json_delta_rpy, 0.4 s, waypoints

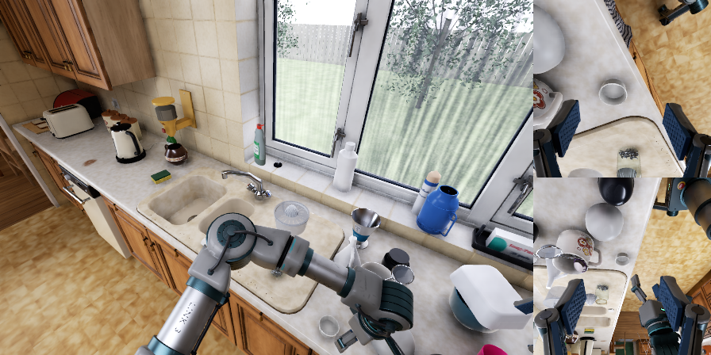R 454 -345 340, 3 42 -91, -100 8 1, 73. L 405 -71 164, 11 12 -99, -73 69 0, 82. Base. Camera 76 27 832, 76 31 -58, 37 -93 0

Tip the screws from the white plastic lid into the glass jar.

{"done": true}
